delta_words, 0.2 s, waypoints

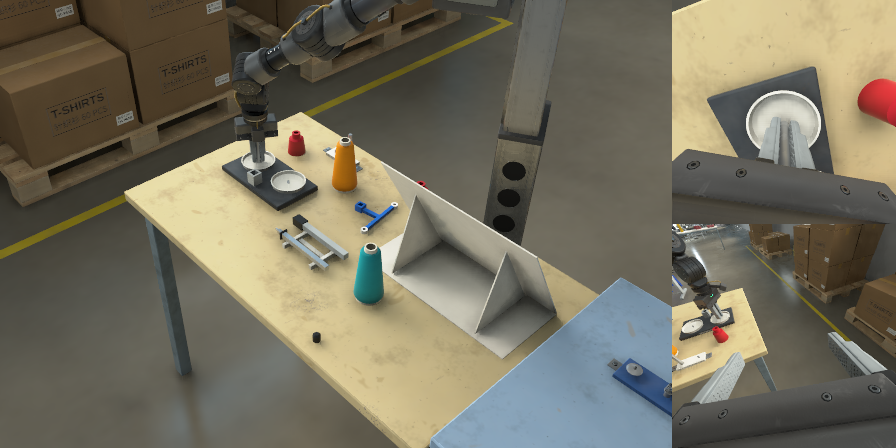R 50 959 2150, -84 42 -34, -42 -10 90, 110. L -208 1173 1696, 0 100 0, 97 0 23, 11. Camera 1211, 0 64 77, 100 -1 0

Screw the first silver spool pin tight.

R left 1 near 1 tipaway 0 L down 3 near 2 cw 1 close 11
